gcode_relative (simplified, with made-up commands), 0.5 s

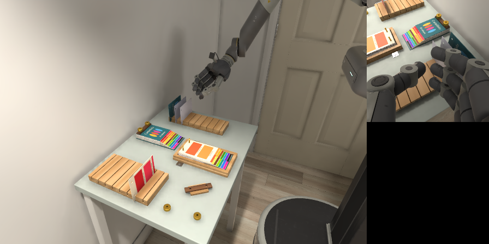R 662 -67 147, 41 70 -58, 82 -56 -10, 7, tips 0 -16 176, 30 13 178, 0 14 178, -30 13 178. Base. Camera 369 869 599, 32 -79 -53, -93 -37 -1

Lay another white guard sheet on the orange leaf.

G91 G1 X48.8 Y-26.6 Z-13.8 A-13.7 B-7.4 C17.1 S6.7
